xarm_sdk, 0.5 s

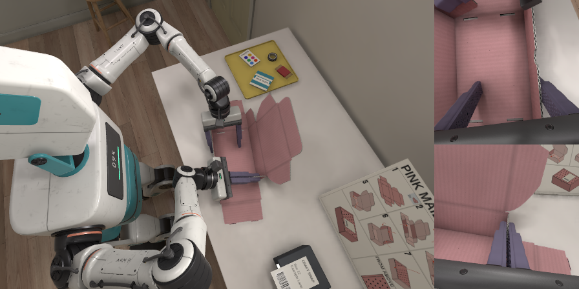R 539 -85 55, 86 -4 -51, -5 -100 -1, 3. L 467 66 17, 2 -35 -94, -100 2 -3, 94. Base. Camera 401 -265 863, 4 38 -93, 98 -20 -4
right.set_servo_cartesian([538.7, -84.7, 54.5, -179.4, -59.5, -3.4])
right.set_gripper_position(19)
left.set_servo_cartesian([467.4, 66.1, 16.6, -178.5, -20.4, -91.5])
left.set_gripper_position(624)
base.move(0.0, 0.0, 0.0)

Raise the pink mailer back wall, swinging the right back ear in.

right.set_servo_cartesian([525.4, -79.0, 32.2, -179.6, -58.7, -5.5])
right.set_gripper_position(27)
left.set_servo_cartesian([466.3, 66.1, 0.6, -180.1, -20.1, -90.9])
left.set_gripper_position(628)
base.move(0.1, 0.0, 0.0)
